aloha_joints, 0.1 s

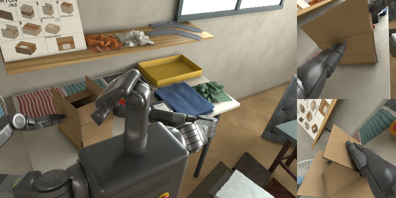R joints 38 55 -55 111 -137 8 -65, 500 -100 994, 15 99 -5, 96 -16 -21, 31, tips 56 104 75, 27 144 96, 4 154 100, -18 146 96, -39 122 85. L joints 71 52 -77 96 101 -44 -14, 497 134 931, -9 -28 -96, -64 75 -17, 29, tips 55 -104 74, 27 -143 97, 3 -152 104, -18 -145 97, -40 -123 85. Torso joints 307. Base. Camera -401 267 1805, 65 -47 -60, -52 -85 10
[1.233, 0.904, -1.337, 1.676, 1.758, -0.772, -0.239, 0.30, 0.055, -0.104, 0.074, 0.027, -0.143, 0.097, 0.003, -0.152, 0.104, -0.018, -0.145, 0.097, -0.040, -0.123, 0.085, 0.664, 0.969, -0.967, 1.934, -2.395, 0.137, -1.127, 0.32, 0.056, 0.104, 0.075, 0.027, 0.144, 0.096, 0.004, 0.154, 0.100, -0.018, 0.146, 0.096, -0.039, 0.122, 0.085, 0.307, 0.000, 0.000, 0.000]

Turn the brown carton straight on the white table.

[1.234, 0.906, -1.339, 1.685, 1.754, -0.776, -0.235, 0.30, 0.056, -0.104, 0.074, 0.028, -0.143, 0.097, 0.005, -0.153, 0.103, -0.018, -0.144, 0.098, -0.040, -0.123, 0.085, 0.658, 0.971, -0.966, 1.942, -2.395, 0.134, -1.126, 0.31, 0.056, 0.104, 0.075, 0.027, 0.145, 0.095, 0.004, 0.153, 0.102, -0.017, 0.145, 0.097, -0.039, 0.123, 0.085, 0.307, 0.000, 0.000, 0.000]
